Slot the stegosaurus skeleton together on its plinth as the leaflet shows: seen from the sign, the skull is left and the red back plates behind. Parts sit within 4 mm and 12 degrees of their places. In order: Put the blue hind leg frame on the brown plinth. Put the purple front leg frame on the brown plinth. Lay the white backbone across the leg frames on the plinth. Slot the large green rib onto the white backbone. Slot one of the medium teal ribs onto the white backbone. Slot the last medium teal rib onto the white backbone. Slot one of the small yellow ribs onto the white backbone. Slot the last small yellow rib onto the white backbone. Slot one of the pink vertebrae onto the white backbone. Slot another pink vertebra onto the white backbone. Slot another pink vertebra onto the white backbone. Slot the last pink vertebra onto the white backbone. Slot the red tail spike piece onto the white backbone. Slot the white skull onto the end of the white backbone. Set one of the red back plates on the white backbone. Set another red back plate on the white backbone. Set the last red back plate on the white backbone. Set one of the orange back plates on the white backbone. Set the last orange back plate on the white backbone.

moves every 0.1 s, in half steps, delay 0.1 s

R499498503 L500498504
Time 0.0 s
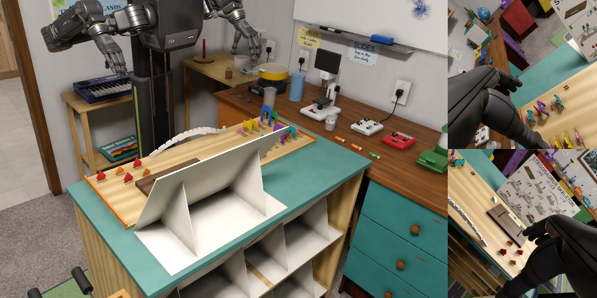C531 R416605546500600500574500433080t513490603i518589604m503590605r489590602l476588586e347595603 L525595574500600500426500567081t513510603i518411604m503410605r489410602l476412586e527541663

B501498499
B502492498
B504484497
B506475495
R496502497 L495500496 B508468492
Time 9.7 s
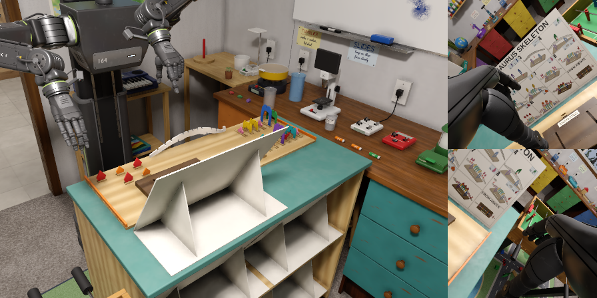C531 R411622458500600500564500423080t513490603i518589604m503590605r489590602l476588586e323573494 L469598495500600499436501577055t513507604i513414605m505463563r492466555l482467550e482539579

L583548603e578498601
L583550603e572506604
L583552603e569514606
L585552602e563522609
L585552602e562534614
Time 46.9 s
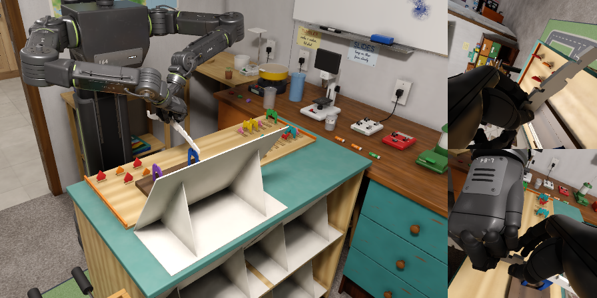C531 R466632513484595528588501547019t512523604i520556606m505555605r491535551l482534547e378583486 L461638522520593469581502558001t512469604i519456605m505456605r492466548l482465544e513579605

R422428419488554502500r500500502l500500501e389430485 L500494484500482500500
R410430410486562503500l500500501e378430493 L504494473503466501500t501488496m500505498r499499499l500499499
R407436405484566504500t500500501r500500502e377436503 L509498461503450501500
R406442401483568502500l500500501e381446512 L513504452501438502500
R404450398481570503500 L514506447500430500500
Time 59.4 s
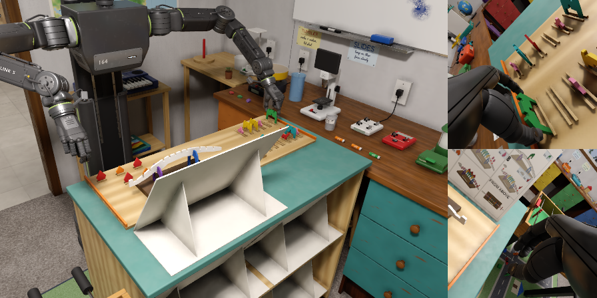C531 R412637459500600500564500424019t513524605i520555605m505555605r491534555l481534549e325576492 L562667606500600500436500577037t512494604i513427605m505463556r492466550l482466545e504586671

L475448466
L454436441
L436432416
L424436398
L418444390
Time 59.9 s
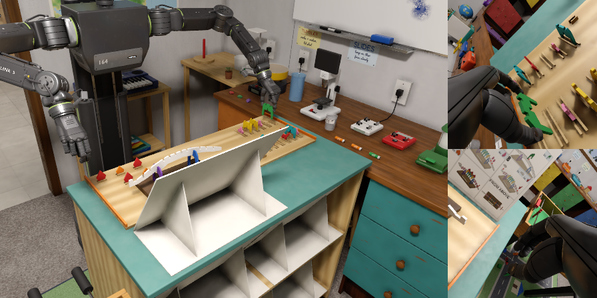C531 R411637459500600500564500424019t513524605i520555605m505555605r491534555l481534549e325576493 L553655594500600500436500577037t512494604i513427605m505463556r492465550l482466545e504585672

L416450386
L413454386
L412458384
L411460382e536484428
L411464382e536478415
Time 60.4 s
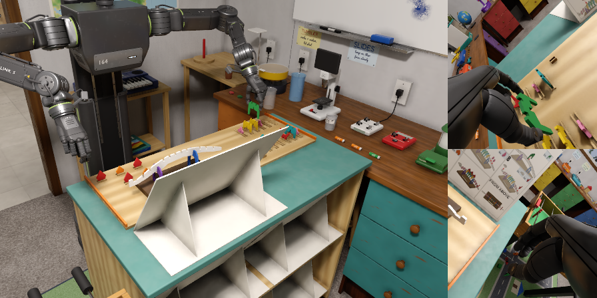C531 R412637459500600500564500424019t513524605i520555605m505555605r491534555l481534549e325576492 L535645572500600500436500577037t512494604i513427605m505463556r492465550l482466545e510583661

L411466382
L411468382
L411472382
L408474381e520480382
L408476379498500501500e511478369
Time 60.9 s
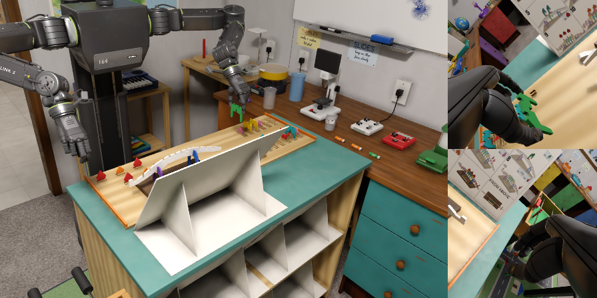C531 R412637459500600500564500424019t513524605i520555605m505555605r491534555l481534549e325576492 L517638549500600500436500577037t512494604i513427605m505463556r492465550l482466545e516579638

L408478379e501472363
L409482379e491474362
L410486380e481480365
L410490380500500500500e472486368
L408494379
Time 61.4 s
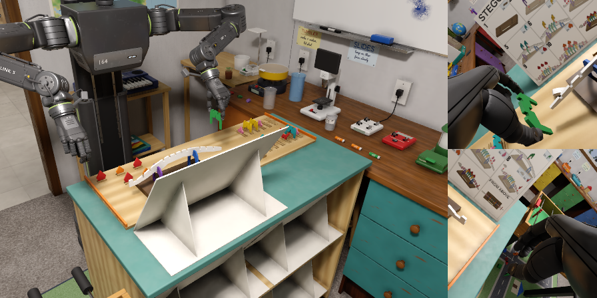C531 R412637458500600500564500424019t513524605i520555605m505555605r491534555l481534549e325576493 L498635525500600500436500577037t512494604i513427605m505463556r492465550l482466545e514574609

L408498379
L408508379e443502374
L408518381e431502376
L413536386497498499500
L421554395
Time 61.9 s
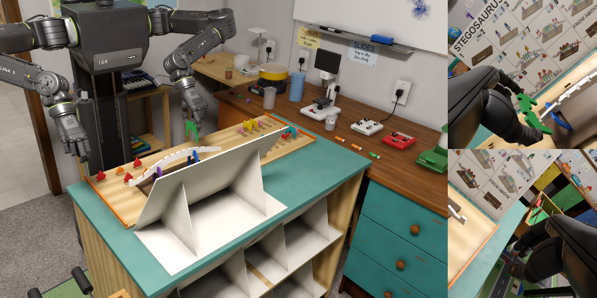C531 R412637459500600500564500424019t513524605i520555605m505555605r491534555l481534549e325576493 L480636502500600501435499576037t512494604i513427605m505463556r492465550l482466545e501574582

L440564419
L463568448
L481552474
hold
hold
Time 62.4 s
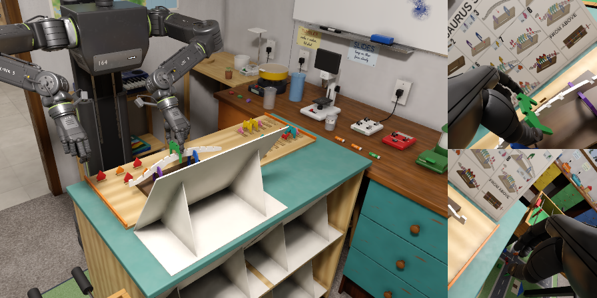C531 R412637458500600500564500424019t513524605i520555605m505555605r491534555l481534549e325577493 L471646491500600500435500576037t512494604i513427605m505463556r492465550l482466545e492582572

hold
hold
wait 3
L504504498
hold
hold
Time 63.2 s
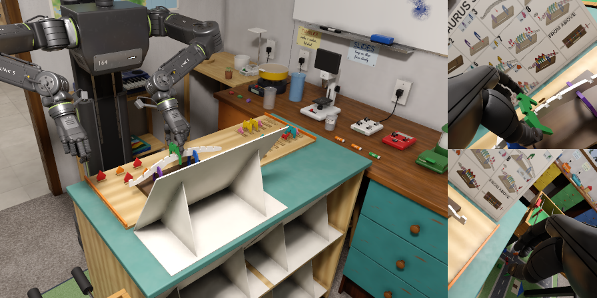C531 R412637459500600500564500424019t513524605i520555605m505555605r491534555l481534549e325577493 L471647491500600499435501576037t512494604i513427605m505463556r492465550l482466545e492583572

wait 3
L500504496
L500506496
L498510496
L499514498
L499516498
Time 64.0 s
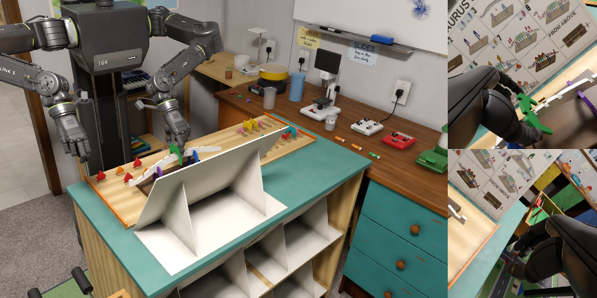C531 R412637459500600500564500424019t513524605i520555605m505555605r491534555l481534549e325577493 L472648491500600499435501576037t512494604i513427605m505463556r492465550l482466545e492583572

L501516497e503498501
L500514496
L500514496
L498514496
L499514498
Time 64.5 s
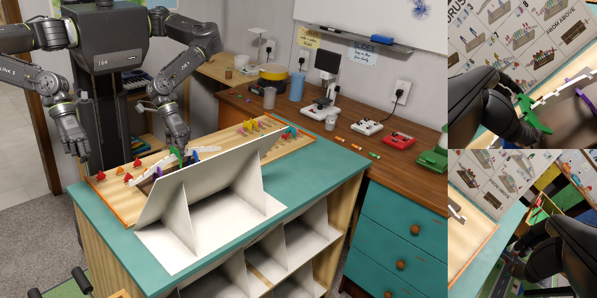C531 R412637459500600500564500424019t513524605i520555605m505555605r491534555l481534549e325577493 L472651491500600499435501576037t512494604i513427605m505463556r492465550l482466545e492584571

L501514497
L501512497
hold
hold
hold
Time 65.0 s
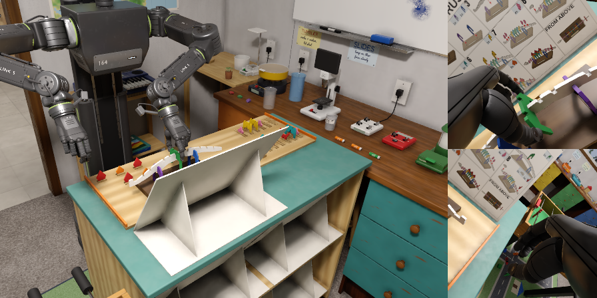C531 R412637459500600500564500424019t513524605i520555605m505555605r491534555l481534549e325577493 L472653491500600499435501576037t512494604i513427605m505463556r492465550l482466545e492585571

hold
Lt501497500i500503500
Lt500501500i500501500
L500500496i500499500
Lt500501500i500498500
Lt500502500i500497500
L501498497t500503500i500497500
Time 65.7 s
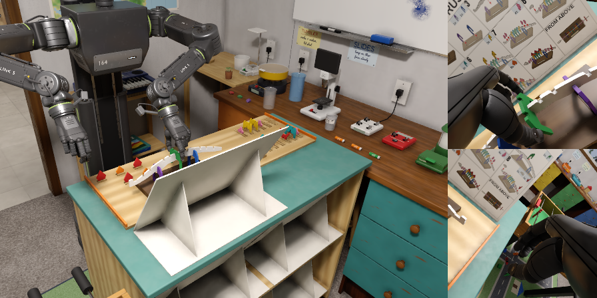C531 R412637459500600500564500424019t513524605i520555605m505555605r491534555l481534549e325577493 L472652491500600499435501576039t512496604i512426605m505463556r492465550l482466545e492585571

L503484501t500508500i500492500m500500502r500500502l500500501
L510470506t500509500i500491500m500500504r500500503
L536466524m500500505l501502503
L563472545
L591486567m500500502r500500502l500501503e571478585
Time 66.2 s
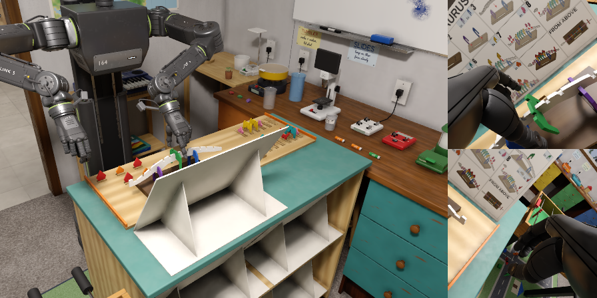C531 R411637458500600500565500424019t513524605i520555605m505555605r491534555l481534549e325577493 L475648493500600499435501576055t512506604i512415605m505463561r492466553l482467547e496582575

Re500494500 L606498579m500500501l500500502e574482599
L614508584e569486606
L613516587503502501500r500501501l500500501e563494612
L613518587e556498615
L614520588e547502611
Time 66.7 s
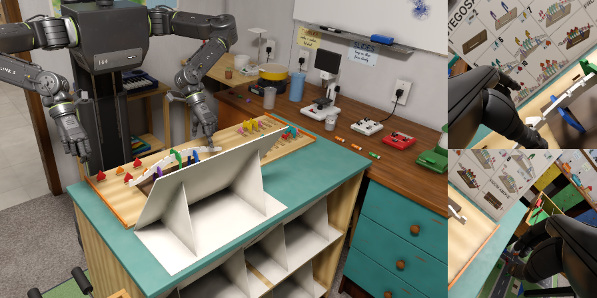C531 R412637459500600500565500424019t513524605i520555605m505555605r491534555l481534549e325576493 L496648510500600499435501576055t512507604i512415605m505463562r492466555l482467550e510579595

L616522588e539500613
L616524588e530504606
L615528586e523506601
L615528586e518510600
L615530586e511508592
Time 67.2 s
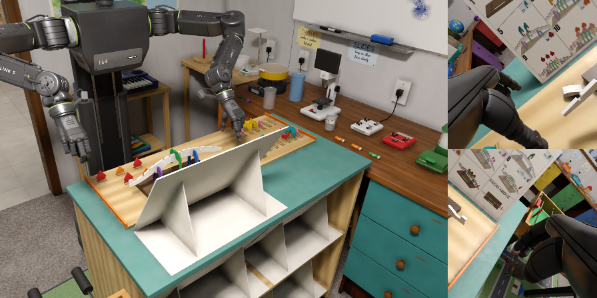C531 R412637459500600500564500424019t513524605i520555605m505555605r491534555l481534549e325576493 L518652526500600500436500577055t512507604i512415605m505463562r492466555l482467550e515580612

L615532586
L613536587
L608538582
L592540569
L570538553
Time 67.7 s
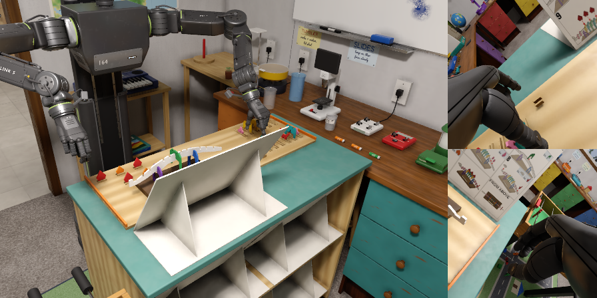C531 R412637459500600500564500424019t513524605i520555605m505555605r491534555l481534549e325576493 L543659545499600500436500577055t512507604i512415605m505463562r492466555l482467550e517583629

L542528532
L521516514e499498507
Le501496502
hold
hold
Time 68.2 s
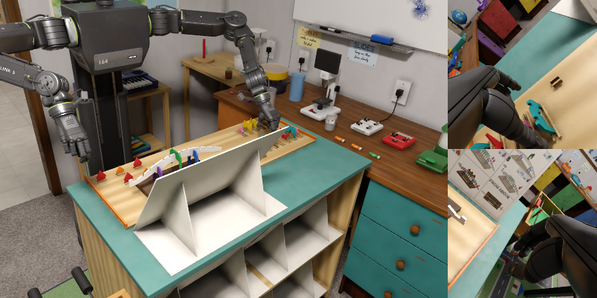C531 R412637459500600500564500424019t513524605i520555605m505555605r491534555l481534549e325576493 L550663550500600500436500577055t512507604i512415605m505463562r492466555l482467550e517584631

hold
hold
L498518496t500494500i500505500
L498534496t500488500i500511500
L498538496t500488500i500511500
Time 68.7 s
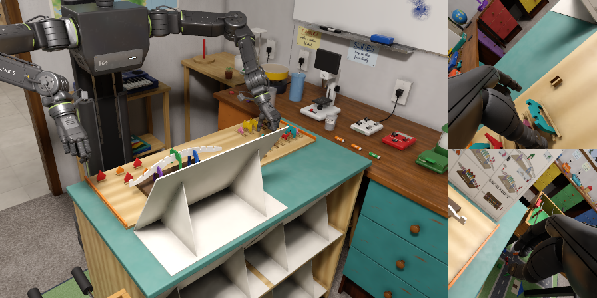C531 R412637459500600500564500424019t513524605i520555605m505555605r491534555l481534549e324577493 L550665550500600500436500577045t512500605i512421606m505463562r492466555l482467550e517585630

L499532498500502500500t500489500i500511500
L499522498t500496500i500504500
L499514498t500494500i500506500m500500498r500500498l501499498
L499508498i501506500m500500497
Lt501494500r500500497
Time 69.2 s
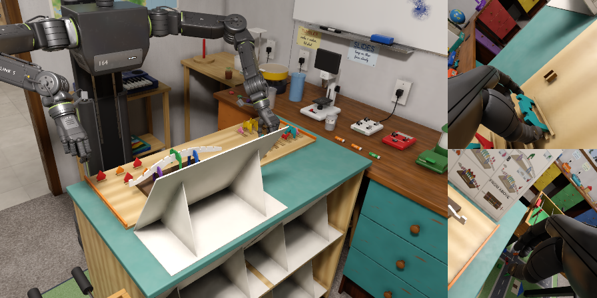C531 R412637459500600500564500424019t513524605i520555605m505555605r491534555l481534549e324577493 L550669550500600500436500577033t512492605i512430605m505463561r492466554l482467549e517587629

Lm500500497l500500498
Lt501494500i500506500r500500498
Lm500500497r500499498l500500498
hold
L499496498
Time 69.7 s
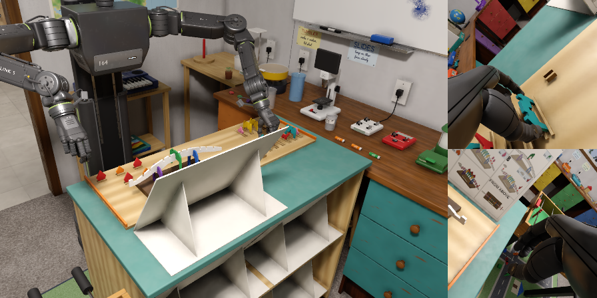C531 R412637459500600500564500424019t513524605i520555605m505555605r491534555l481534549e324577493 L550669550500600500436500577031t513491605i512431606m505463556r492466551l482466546e517587629

L498488496
L489472488
L474456478
L450442459
L427438441
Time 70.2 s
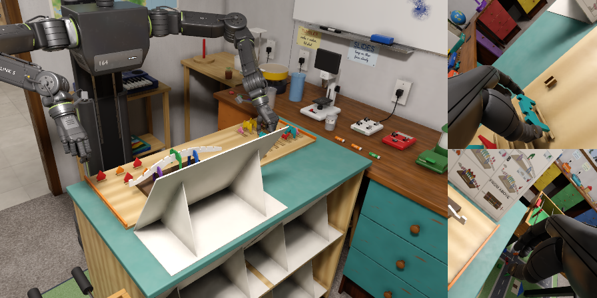C531 R412637459500600500564500424019t513524605i520555605m505555605r491534555l481534549e324577493 L547663547500600500436500577032t513491605i512430606m505463556r492466551l482466545e517585630

L409440429e501474468
L401444422e500472457
L397448419t499493499r500499499e497474445
L396452417e494478435
L395456416
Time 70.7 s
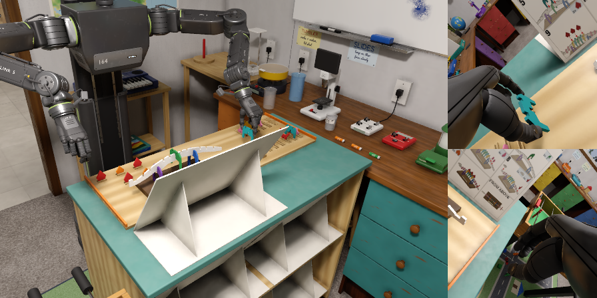C531 R412637459500600500565500424019t513524605i520555605m505555605r491534555l481534549e325576492 L527651533500600500436500577032t512491604i512430606m505463556r492465550l482466545e517579620

L393460415
L393464415
L393466415500498500500e477482415
L392470413e469484405
L390474414e463482406
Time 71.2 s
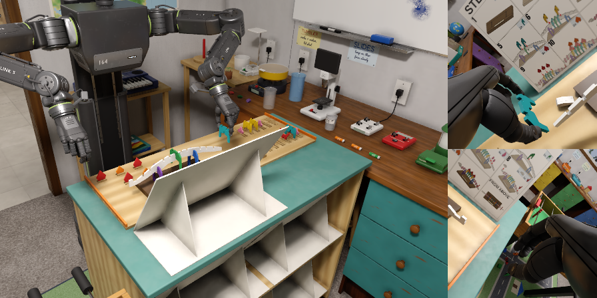C531 R412637459500600500564500424019t513524605i520555605m505555605r491534555l481534549e325576493 L505643517500600500436500577032t512491604i512430606m505463556r492465550l482466545e512576602

L389482412
L389488412
L390502414
L397516419e440514410
L418534437t501494500
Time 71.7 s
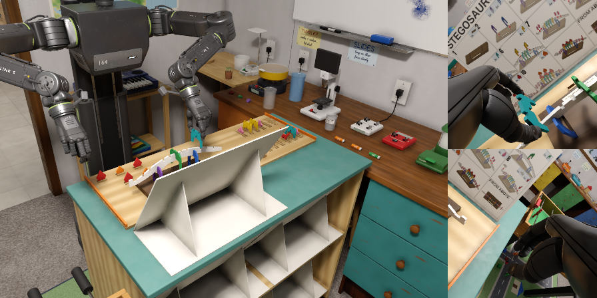C531 R412637459500600500564500424019t513524605i520555605m505555605r491534555l481534549e325576493 L485641501500600500435500576032t512491604i512430606m505463556r492465550l482466545e504576585

L445542457
L472536477
L489522488
hold
hold
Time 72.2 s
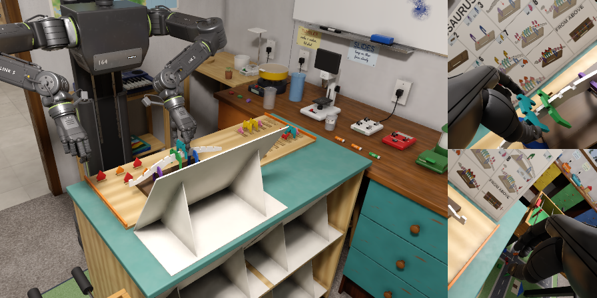C531 R412637459500600500565500424019t513524605i520555605m505555605r491534555l481534549e325576492 L476647495500600500435500576032t512492604i512430606m505463556r492465550l482466545e496580575

hold
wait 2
L498504496498500501500
L498508496
L498512496
L499514498
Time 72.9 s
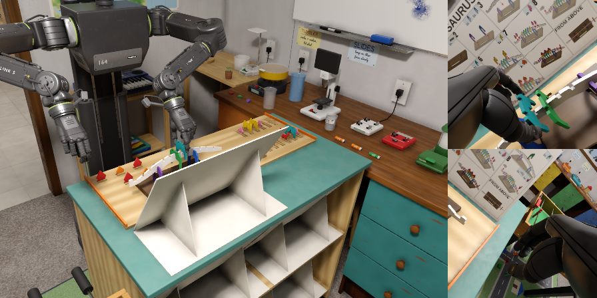C531 R412637459500600500564500424019t513524605i520555605m505555605r491534555l481534549e325576492 L476648495500600499436501576032t512492604i512430606m505463556r492465550l482466545e496581575

L499516498
L499516498
L501516497
L500514496
L500514496
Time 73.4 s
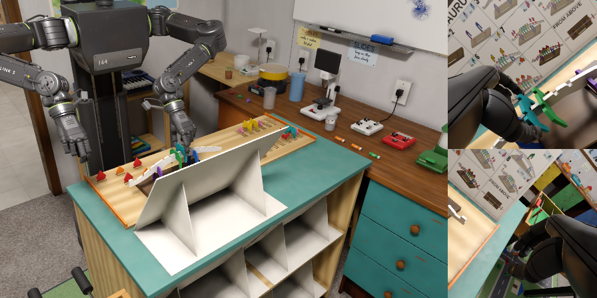C531 R412637459500600500564500424019t513524605i520555605m505555605r491534555l481534549e325576492 L476650495500600499436501576032t512492604i512430606m505463556r492465550l482466545e496583575

L498514496499500498500
L499514498
L499512498
hold
hold
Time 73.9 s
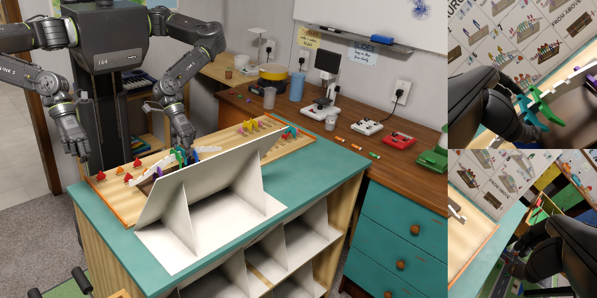C531 R412637459500600500564500424019t513524605i520555605m505555605r491534555l481534549e325576492 L476652495500600498435501576032t512492604i512430606m505463556r492465550l482466545e495584575

hold
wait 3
L498502496
hold
hold
Lt500497500i500503500
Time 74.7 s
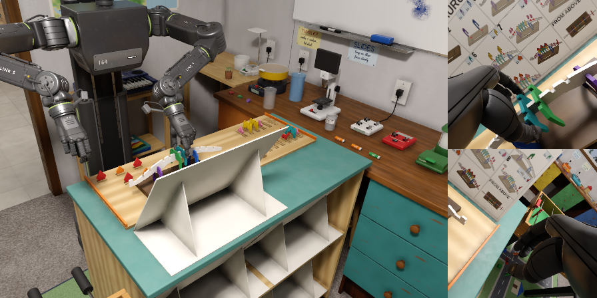C531 R412637459500600500564500424019t513524605i520555605m505555605r491534555l481534549e325576492 L475653495500600498435501576032t512492604i512430606m505463556r492465550l482466545e495584575

L500500496t500501500i500501500
Li500499500
Lt500501500i500498500
Lt500502500i500497500
L501498497t500503500i500497500
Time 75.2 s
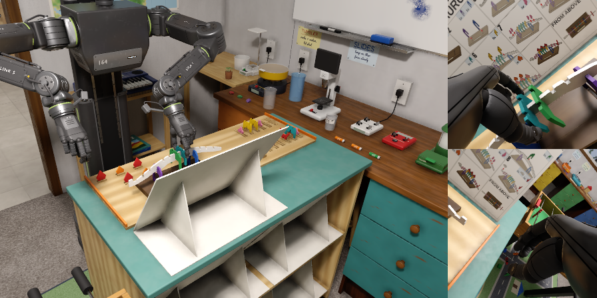C531 R412637459500600500564500424019t513524605i520555605m505555605r491534555l481534549e325576492 L475652495500600498436501576035t512493604i512428606m505463556r492465550l482466545e495584575

L503482501t500509500i500492500m500500503r500500502l500500501
L510464506t500513500i500488499m500500504r500501504
L534458525m500500505l500500501e532464537
L561462545r500501503l500500501e548460563
L585476565m500500502l500500501
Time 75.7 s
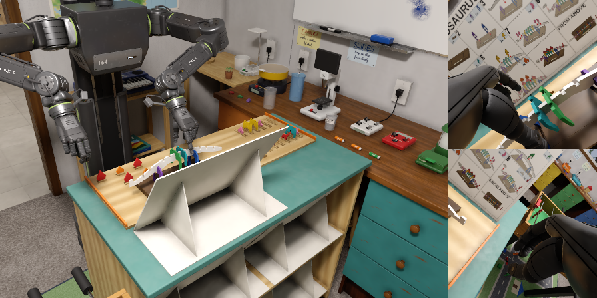C531 R411637458500600500564500424019t513524605i520555605m505555605r491534555l481534549e325576492 L478647497500600498436502576055t512507604i512415605m505464560r492466553l482466546e497581577

L601486577503500501500m500500501r500500502l500500501
L608496582m500500501l500500501
L610504586l500500501e555492609
L610510586l500501502e548492613
L610512586e539498611
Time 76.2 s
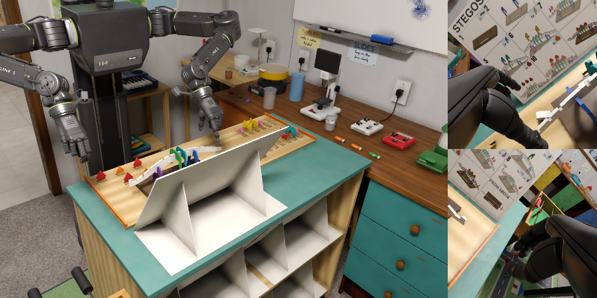C531 R412637459500600500565500424019t513524605i520555605m505555605r491534555l481534549e325576493 L501644515500600499436501577055t512507604i512415605m505464562r492466556l482467549e511577599

L610516586e531500608
L610518586
L609518584
L609520584
L609520584
